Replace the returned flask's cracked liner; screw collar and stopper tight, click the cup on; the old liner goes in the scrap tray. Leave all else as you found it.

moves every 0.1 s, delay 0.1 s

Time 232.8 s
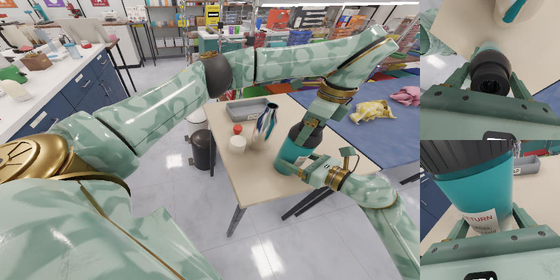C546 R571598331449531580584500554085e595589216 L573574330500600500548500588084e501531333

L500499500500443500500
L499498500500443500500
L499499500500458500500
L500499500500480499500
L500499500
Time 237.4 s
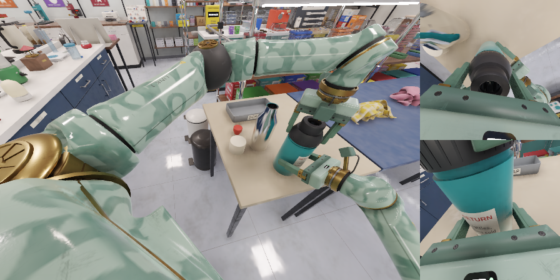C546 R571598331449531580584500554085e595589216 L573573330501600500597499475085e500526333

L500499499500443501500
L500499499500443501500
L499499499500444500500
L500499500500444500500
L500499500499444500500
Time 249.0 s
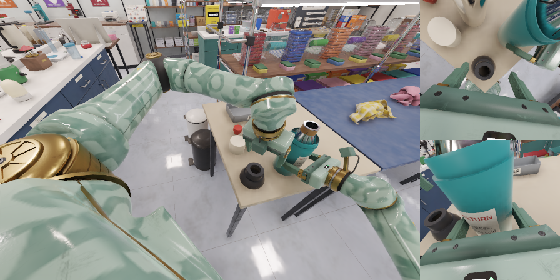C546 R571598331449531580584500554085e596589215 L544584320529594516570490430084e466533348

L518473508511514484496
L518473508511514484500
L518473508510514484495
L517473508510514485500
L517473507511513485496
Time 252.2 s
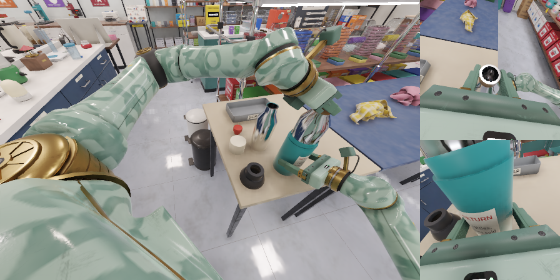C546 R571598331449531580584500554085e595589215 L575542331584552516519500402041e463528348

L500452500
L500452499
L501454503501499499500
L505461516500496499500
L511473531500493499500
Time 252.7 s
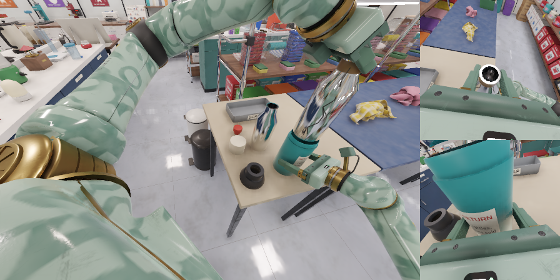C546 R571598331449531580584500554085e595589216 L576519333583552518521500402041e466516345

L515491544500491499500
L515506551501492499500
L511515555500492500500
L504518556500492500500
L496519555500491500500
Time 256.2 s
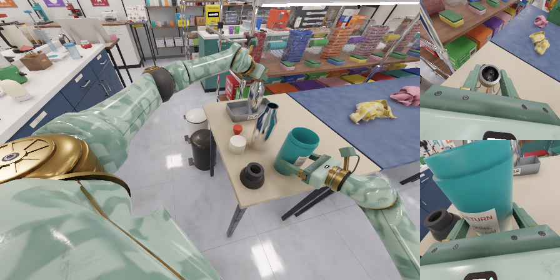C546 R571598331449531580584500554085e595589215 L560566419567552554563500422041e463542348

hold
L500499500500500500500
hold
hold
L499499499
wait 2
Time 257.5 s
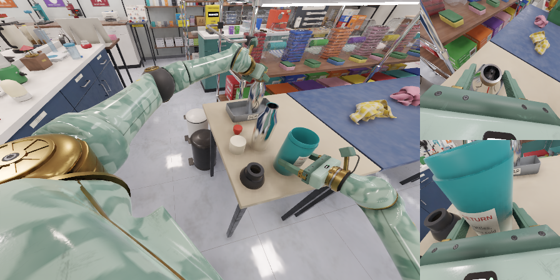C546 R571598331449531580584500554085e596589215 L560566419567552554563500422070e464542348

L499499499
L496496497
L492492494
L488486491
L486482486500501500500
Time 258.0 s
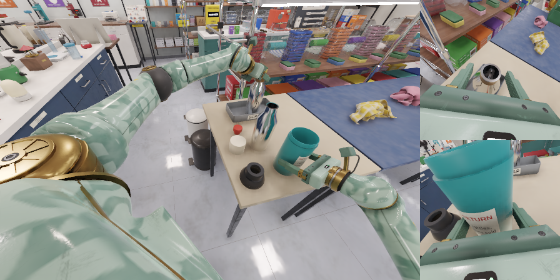C546 R571598331449531580584500554085e596589215 L558563418567552554563500422070e459541349

L483479474500506501500
L481480461499511501500
L484487450499514501500
L489497445499514501500
L492502442499514502500
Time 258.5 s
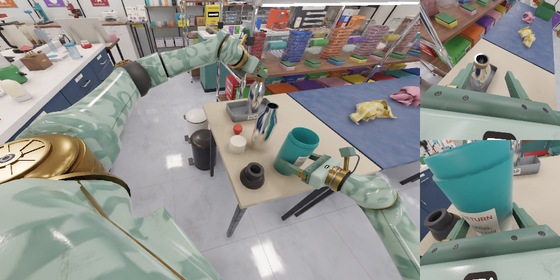C546 R571598331449531580584500554085e596589215 L550555400573553543551500414070e442539348

L493503441499514502500
L492504441499514501500
L492505441499514501500
L493504444499513501500e483498495
L494503448499512501500e486497496
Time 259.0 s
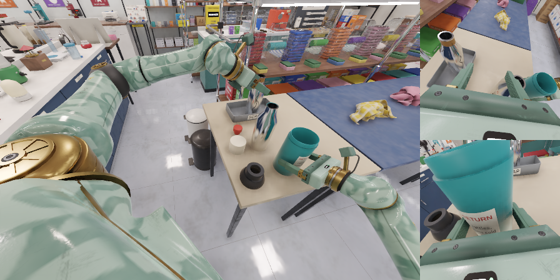C546 R571598331449531580584500554085e596589215 L546557370580555525530501404070e431539345

L495502459499510501500
L496503472499507501500
L498501486
hold
L500499499500501500500
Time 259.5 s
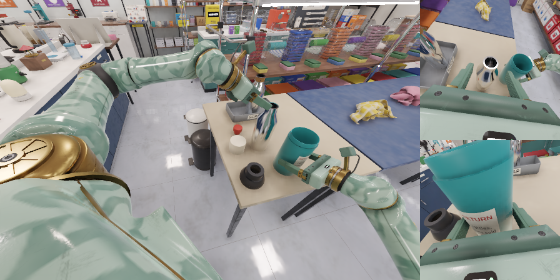C546 R571598331449531580584500554085e596589215 L544558355582556515518500402070e427539344

hold
hold
L507505500
L514510502
L521515503
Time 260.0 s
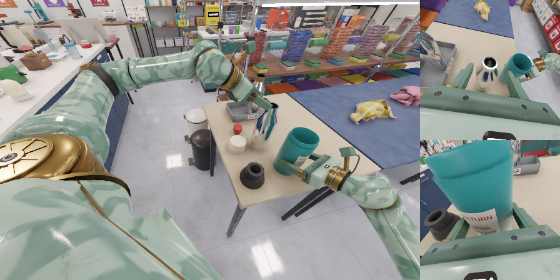C546 R571598331449531580584500554085e596589215 L546560355582556514517500402070e430540345

L524516504
L521515503
L515511502
L507505501
hold
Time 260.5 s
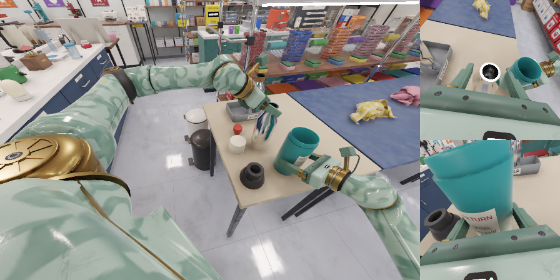C546 R571598331449531580584500554085e596589215 L556567357582556514517500401070e439543347

hold
hold
hold
L500499500500500500467
hold
hold
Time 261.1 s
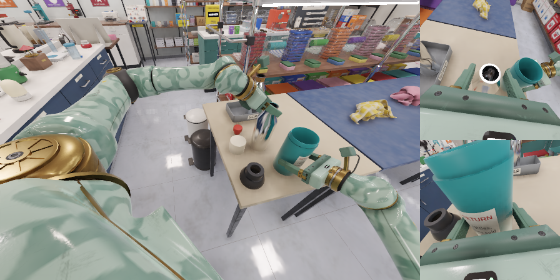C546 R571598331449531580584500554085e596589215 L556567357582556514517500402041e439543347

hold
L499498499
L499493499
L499486499
L500473499
L501462498
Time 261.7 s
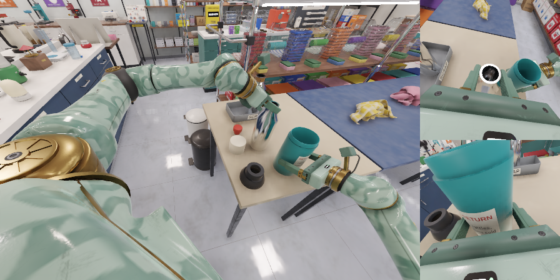C546 R571598331449531580584500554085e596589215 L556563357582556514517500402041e439541347

L502452496
L504448494e510475501
L505446492
L505446491
L507448488500499500500
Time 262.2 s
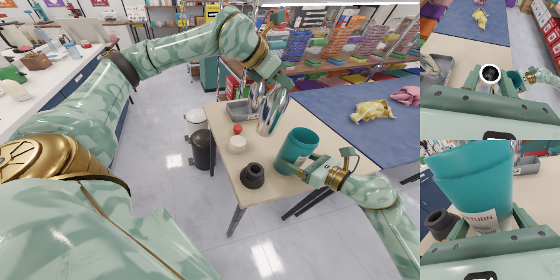C546 R571598331449531580584500554085e596589215 L558539355581556514517500402041e445529348

L510450485
L516458477
L521469468
L526483461
L528494459
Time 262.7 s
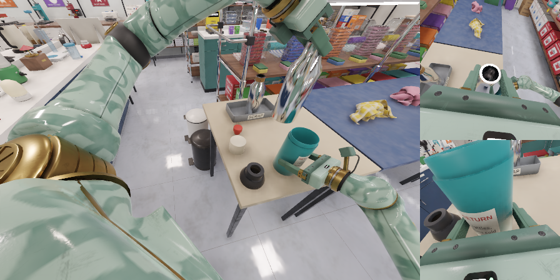C546 R571598331449531580584500554085e595589215 L566518343581556515518500402041e458517346

L524504465
L516508474
L508508486500499499500
L502505495
L499502499500500500500
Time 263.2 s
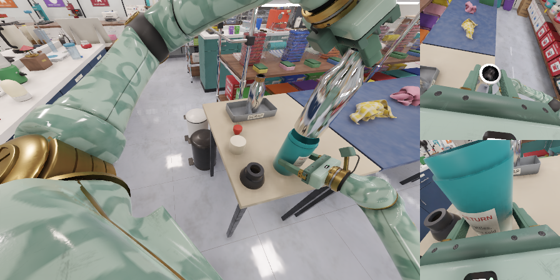C546 R571598331449531580584500554085e595589215 L575520330582556516519500402041e467516345

hold
hold
hold
L500503499
L501507499
L500509499
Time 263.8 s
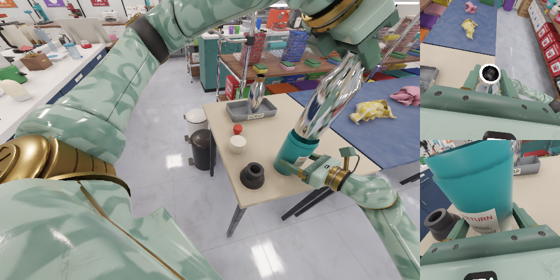C546 R571598331449531580584500554085e596589215 L575522330581556516519500402041e467517345

L500508499
L499507499
L499506499
L499504500
hold
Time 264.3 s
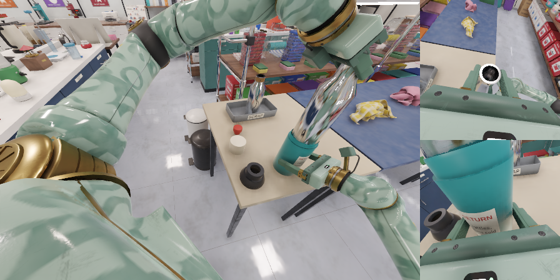C546 R571598331449531580584500554085e595589215 L575526330581556516519500402041e466519346

hold
hold
L499508499
L499520499e497507502
L499531499
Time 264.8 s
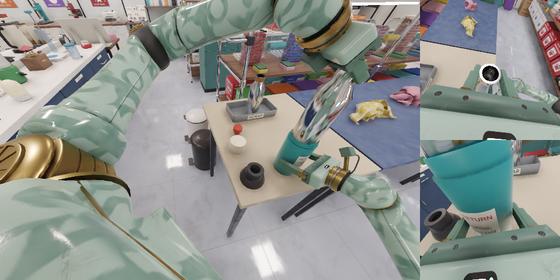C546 R571598331449531580584500554085e595589215 L575530330582556516519500402041e466521346

L500536499
L500538499
L499539499
L499539499
L499538499
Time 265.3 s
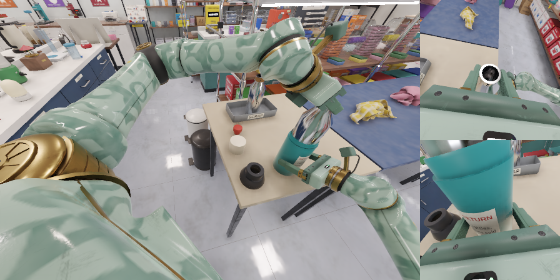C546 R571598331449531580584500554085e596589215 L576550330582556516519500402041e464531348

L499535500
L499531499
L499523499
L499516499
L499508500
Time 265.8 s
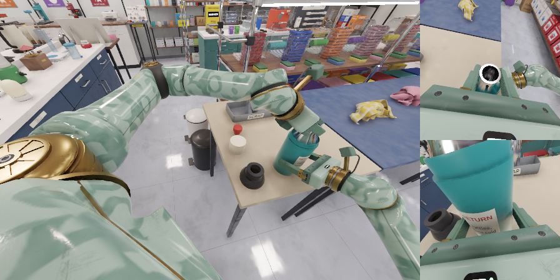C546 R571598331449531580584500554085e596589215 L575565330582556516519500402041e464540348

Le500498500
hold
hold
L500499500500500500500
hold
hold
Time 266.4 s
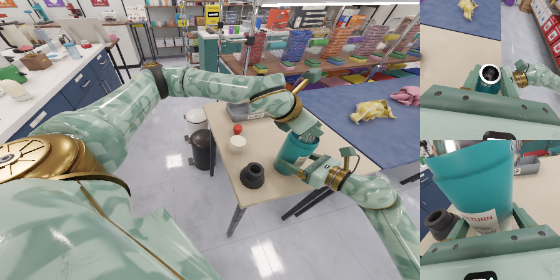C546 R571598331449531580584500554085e596589215 L575565330582555516519500402041e463540348

hold
L499500499500500500529
hold
hold
hold
hold
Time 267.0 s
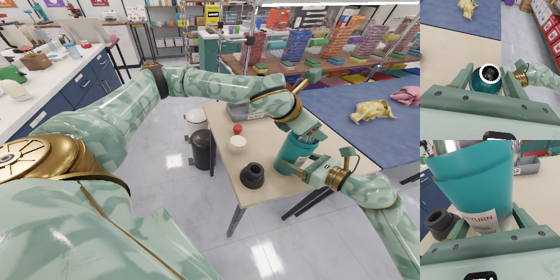C546 R571598331449531580584500554085e596589215 L575566330582556515519500402070e463540348

L497496499
L493493499
L488487498
L484483496500500501506
L481482496497495505500
L478486496492490511505
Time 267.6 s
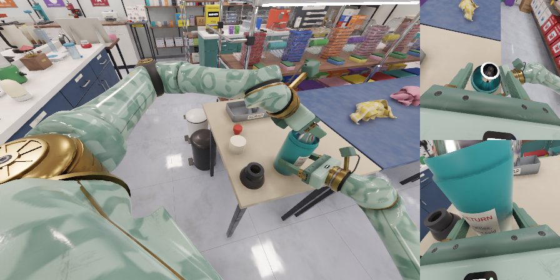C546 R571598331449531580584500554085e596589215 L570560329581557516520500402076e459535349

L478498495490486515500
L478511494489485516504
L479523493489485516500
L479529493489485517505
L480531492489485517500
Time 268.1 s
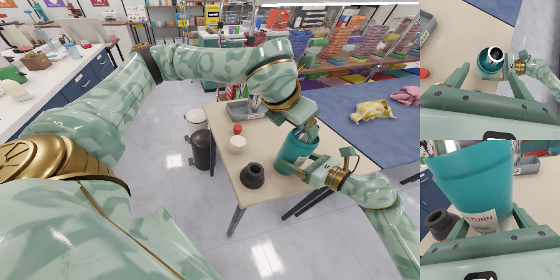C546 R571598331449531580584500554085e596589215 L559564326559578521544490411091e463529348

L479532491489485516504
L479532491489485516500
L479532491489485516504
L480532490489485516500
L479531490489485516504
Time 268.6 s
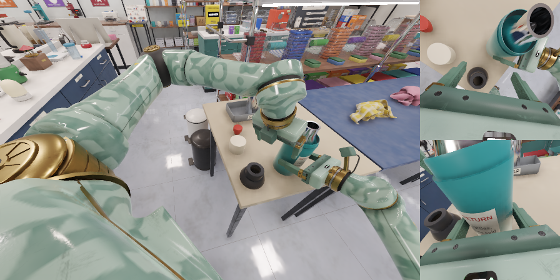C546 R571598331449531580584500554085e596589215 L547583321526596514572491431098e469532347

L480529490489485515500
L481528490490486514500
L485522492492489512500
L489515495494492509500
L494508497497496505500
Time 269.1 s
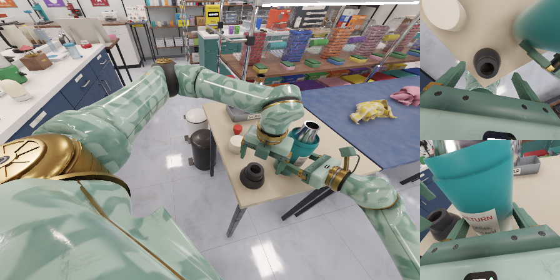C546 R571598331449531580584500554085e596589215 L539595317503600502586498449102e472538347

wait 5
L500500500
hold
hold
hold
L499510499
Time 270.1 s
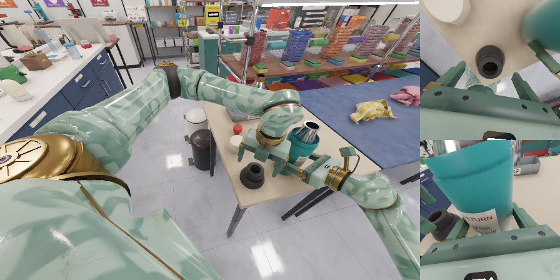C546 R571598331449531580584500554085e596589215 L539597317500600500587500451102e472539347

L500521499
L500530499
L501532500
L500529500
L499522499
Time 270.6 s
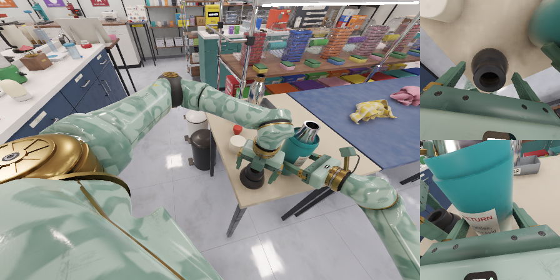C546 R571598331449531580584500554085e596589215 L539612317500600500587500451102e473547346

L499511499
hold
hold
hold
L500499500500500500460
L500500500500500500460
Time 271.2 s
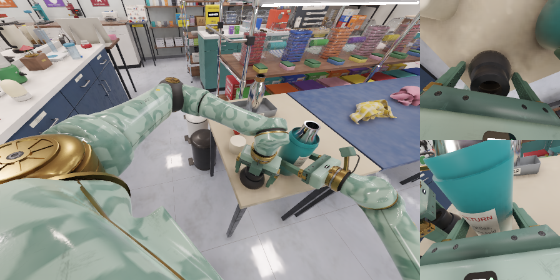C546 R571598331449531580584500554085e596589215 L539614317500600500587500451091e473549346

L500500499500500500460
L500500499500500500490
L500497499500500500490
L499491500500500500490
L500480500500493500500
L501468500500480500500e499484502
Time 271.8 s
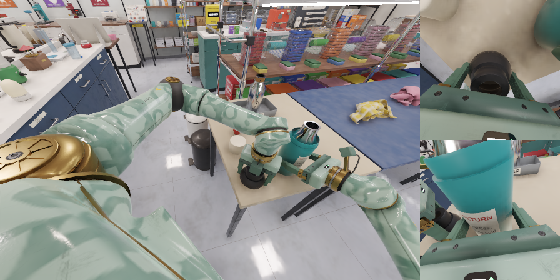C546 R571598331449531580584500554085e596589215 L539612317500600500587500451085e473547346

L503458501500468500500e500480502
L505452502500461500500
L507449503500458500500
L508447503500458501500
L509448503500458501500
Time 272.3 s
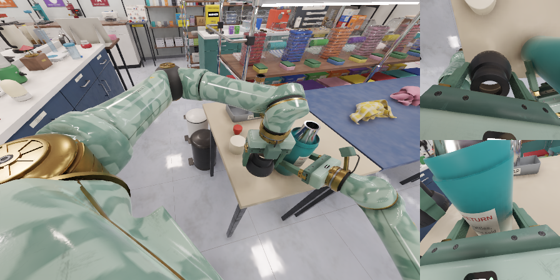C546 R571598331449531580584500554085e596589215 L541588318501600500599499512085e475536346

L510448503500457500500
L512450504500455500500
L516451505500453500500
L524457508500452500500
L532467511500451500500
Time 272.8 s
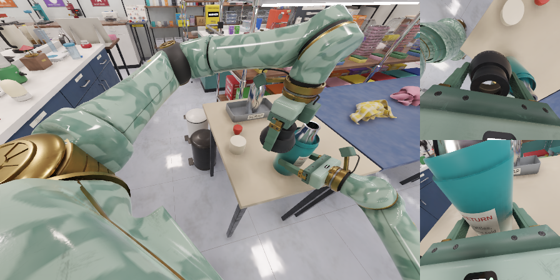C546 R571598331449531580584500554085e596589215 L548562321500600500560500580085e483524342

L540479514500452500500
L545490516501454500500
L543500516501459500500
L535507513501465499500
L522510509501475499500
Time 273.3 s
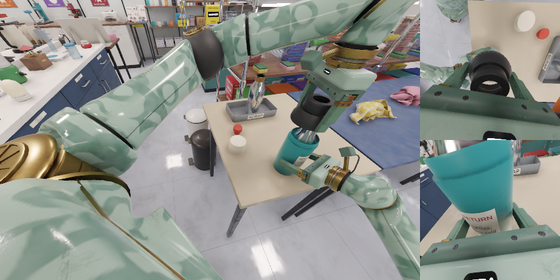C546 R571598331449531580584500554085e595589215 L570556329499600499477501597085e501521331

L510508504501488499500
L502505501
hold
hold
hold
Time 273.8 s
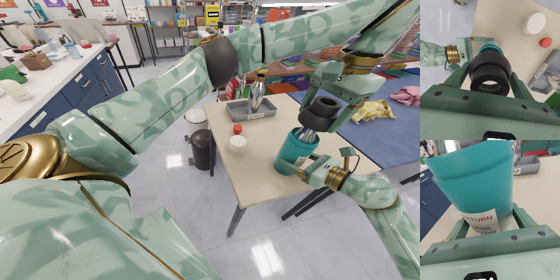C546 R571598331449531580584500554085e596589215 L573558330500600500467500594085e503523330

L500507499
L500515499
L499523499
L499525500
L499522499
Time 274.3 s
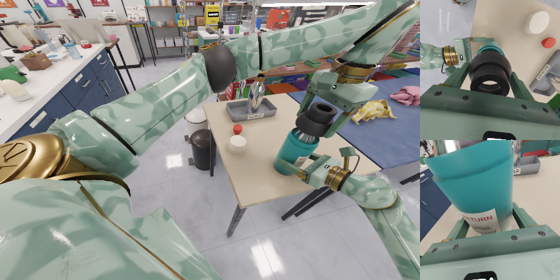C546 R571598331449531580584500554085e596589215 L573565330500600500467500594085e502528332

L500516499
L500511499
L499509500
hold
hold
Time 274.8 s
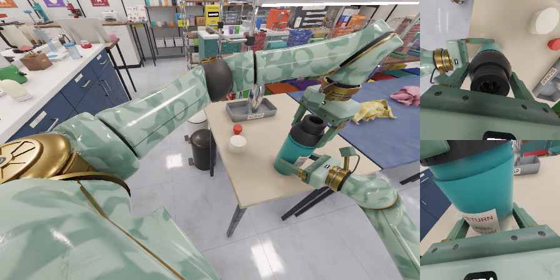C546 R571598331449531580584499554085e596589216 L573572330500600501467500594085e502532333

L500502500
hold
L500502500499504500500
L500502500499522500500
L500503500500543500500
L500503499500555500500
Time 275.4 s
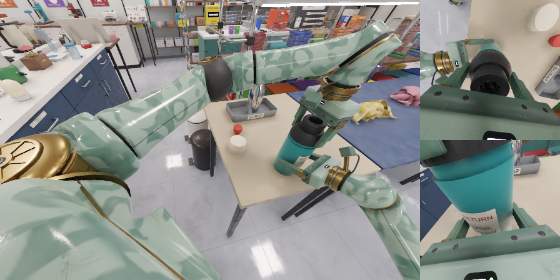C546 R571598331449531580585500553085e596589215 L573572330500600500487500599085e501531333

L500503500500557500500
L500503500500557500500e499497500
L500503500500558500500
L500503500500557500500
L500503500500557500500
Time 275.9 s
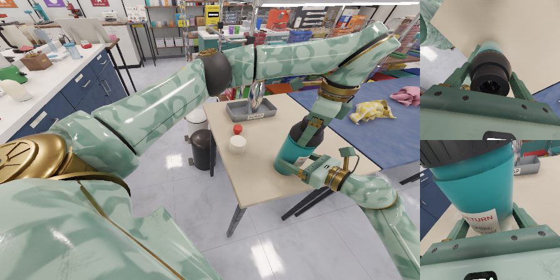C546 R571598331449531580584499553085e596589216 L573573330500600500577500564085e501527333

L500503500500558500500
L500503500500558500500
L500503500500558499500
L500503500500557499500
R500499500500500501500 L500503500500557499500
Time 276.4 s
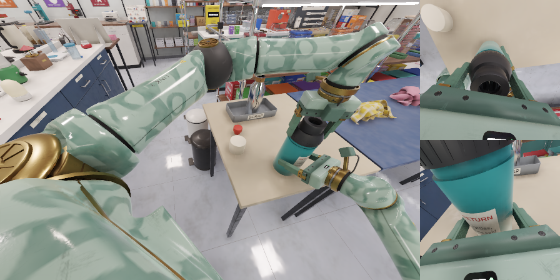C546 R571598331449531580585499553085e596589216 L573573330500600500595500468085e501523332

L500503500500557499500
L500503500500558499500
L500503500500558499500
L500503500500557499500
L500503500500557499500
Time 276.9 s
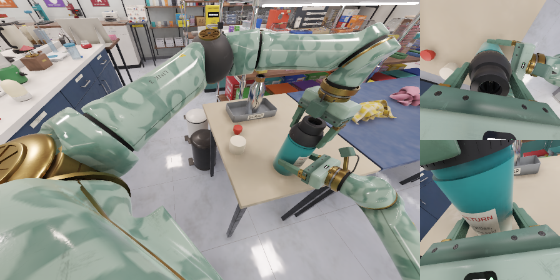C546 R571598331449531580585499553085e596589216 L573573330500600500523500403085e501520331

L500503500499558499500
L500503500499558499500e500500501
L500503499500557500500
L499503499500557500500
L499503500500557500500
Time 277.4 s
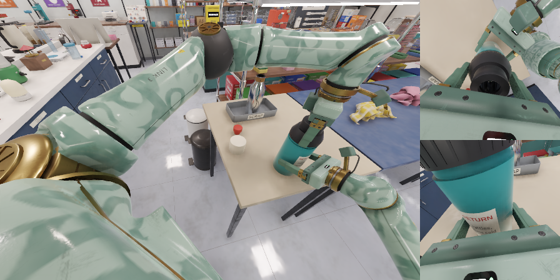C546 R571598331449531581585499553085e596589215 L573573330500600500429500430085e500518331

L500503500499557500500
L500503500500558500500
L500503500500558500500
L500503500500557499500
L500503500500554499500
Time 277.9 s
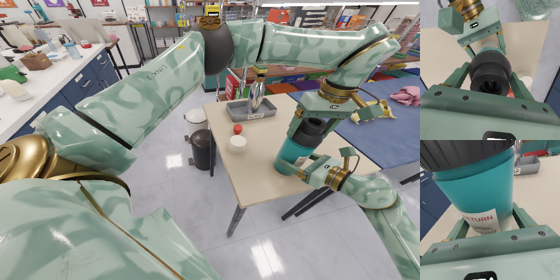C546 R571598331449531580585499553085e596589215 L573573330500600500403500524085e500516330

L500503500500535500500
hold
hold
hold
L500499500
hold
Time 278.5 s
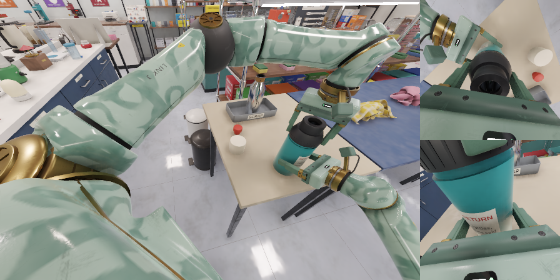C546 R571598331449531580585499553085e596589215 L573573330500600500420500560085e500515330

hold
hold
L499500499500500500514
hold
hold
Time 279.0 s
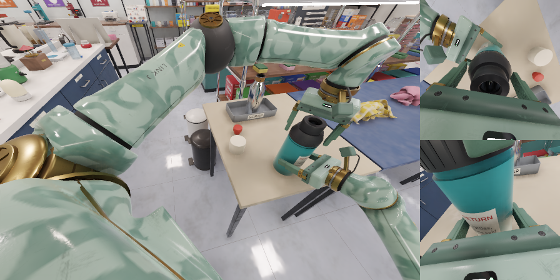C546 R571598331449531580585500553085e596589215 L573573330500600500420500560099e500515330

hold
hold
L500500499500485499500
L500502499500464500500
L499502500500451500500
L500500500500447500500
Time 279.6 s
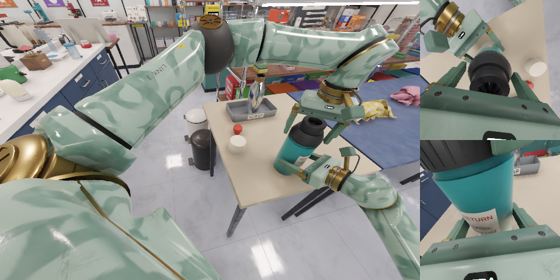C546 R571598331449531580585500553085e595589215 L573574330500600500401500513099e500516330

L499498499500446500500
L499499499500446500500
L499499500500446500500
L500499500500446500500
L500499499500446500500
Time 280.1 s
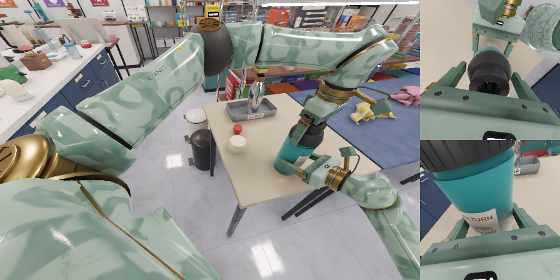C546 R571598331449531580585500553085e596589215 L573573330500600500427500432099e500517331

L500499499500446500500
L499499500500446501500
L499499500500446501500
L500499499500446500500e500507502
L500499499500446500500
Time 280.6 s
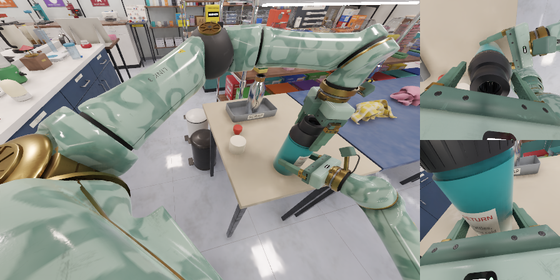C546 R571598331449531580585500553085e595589215 L573573330500600500515500401099e500519331

L499499500500447500500
L499498500500447500500
L499499499500446500500
L500499499500446501500
L500499499500461501500
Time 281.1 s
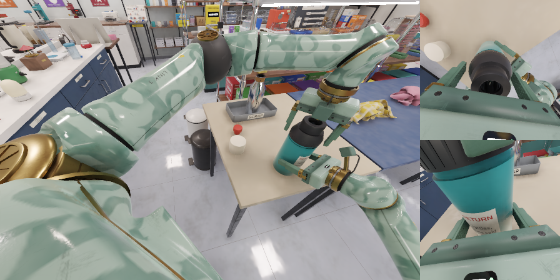C546 R571598331449531580585500553085e596589215 L573573330500600500593500463099e500522332

L500499499500483500500
hold
L499499500500500500460
L499499500500500500460
L500499500500500500460
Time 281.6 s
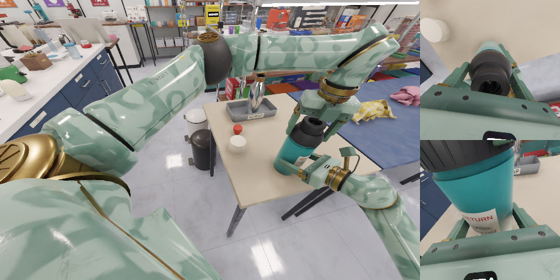C546 R571598331449531580584500554085e596589215 L573573330500600500595500470085e500522332

L499499500500500500490
L499499499500501500490
L499500499500516500490
L500500499501536500500
L500500499500550500500
L500500500500553499500
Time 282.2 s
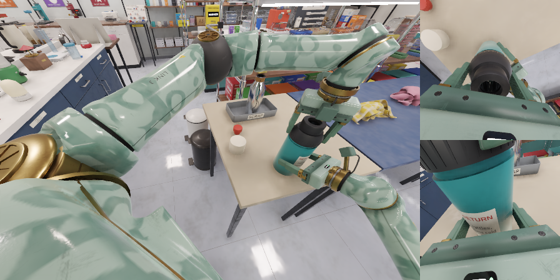C546 R571598331449531581585500553085e595589215 L573573330500600500580500441085e500521331

L499500500500554499500
L500500500500554499500
L500500499500554499500
L500500499500554499500
L500500499500553499500
